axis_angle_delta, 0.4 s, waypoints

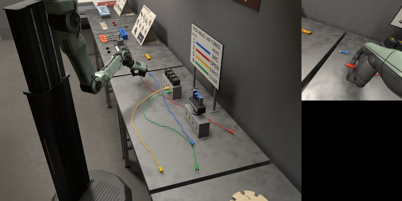R 145 603 925, -20 30 -93, 82 57 1, 4, tips 23 38 129, 25 69 131, 8 54 77, -13 52 68. Base. Camera 956 -1050 1862, -34 77 -53, 92 38 -4

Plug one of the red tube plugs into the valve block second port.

position: 3.0 -2.0 2.0; rotation: -0.06 -0.12 -0.99 16.9; gripper: 0.1; thumb: 0.1 0.8 -0.4; index: 0.1 -0.7 -0.4; middle: 0.0 0.0 -0.1; ring: 0.0 0.0 -0.1
base: -0.1 0.0 0.0
